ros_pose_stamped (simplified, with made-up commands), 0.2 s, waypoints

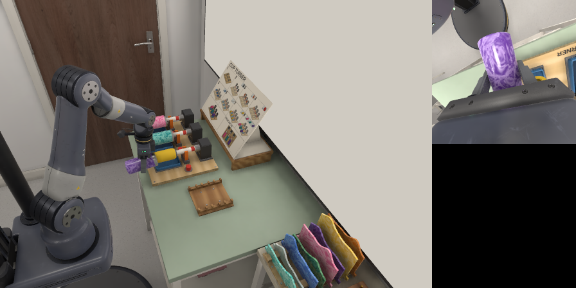R 343 246 102, -14 -9 -99, 13 99 -11, 58. Base. Camera 255 -669 977, 31 70 -65, 93 -37 5
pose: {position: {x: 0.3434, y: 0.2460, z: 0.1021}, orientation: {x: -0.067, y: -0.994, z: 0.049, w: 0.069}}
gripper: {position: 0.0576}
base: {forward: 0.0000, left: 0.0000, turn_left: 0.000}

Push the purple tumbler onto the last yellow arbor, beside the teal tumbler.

pose: {position: {x: 0.3189, y: 0.2841, z: 0.0893}, orientation: {x: -0.024, y: -0.990, z: 0.013, w: 0.137}}
gripper: {position: 0.0476}
base: {forward: 0.0000, left: 0.0002, turn_left: 0.000}
